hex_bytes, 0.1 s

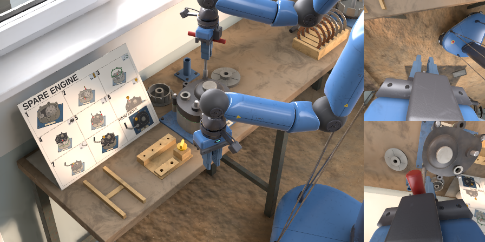R 80 1199 1563, 0 100 0, -38 0 -93, 10. L 80 1215 1090, 0 100 0, 88 0 47, 19. Base. Camera 1402, 0 70 72, 100 0 0

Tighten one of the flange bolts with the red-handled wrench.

8008008007FF801A89FFF800800800800800800CD7800800800
